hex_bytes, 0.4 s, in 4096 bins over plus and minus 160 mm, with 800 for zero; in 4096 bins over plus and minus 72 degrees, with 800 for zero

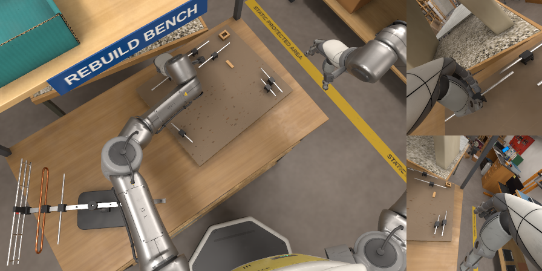R 352 824 475, 0 100 0, -23 0 97, 104, tips 9 -10 133, 25 112 135, 7 113 135, -11 113 131. L -123 1034 575, 0 100 0, 63 0 -78, 12, tips 16 -36 134, 25 -65 135, 6 -64 135, -11 -44 65. Base. Camera 1098, 0 95 30, 100 0 0

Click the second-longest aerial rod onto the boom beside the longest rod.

8057FF7FE80080080000080080080080080080080080080080080080055793A67D80A803966FFF7F37F67F58008008008008008008007F17DC800800800
